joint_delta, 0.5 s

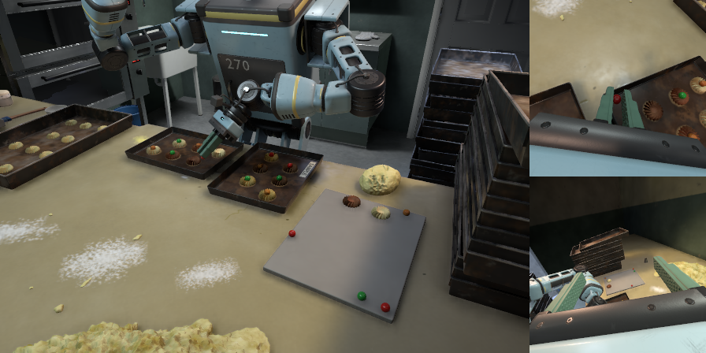R joints 93 35 -27 109 -80 59 -7, 470 -76 513, 27 96 -7, 96 -27 6, 110. L joints 91 40 -91 122 31 -56 -121, 497 55 79, 60 -43 -67, -59 -80 -1, 14. Torso joints 463. Base. Camera 1246 623 546, -77 -39 -51, -44 90 -1

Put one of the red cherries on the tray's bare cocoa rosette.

L462401474494442480511499
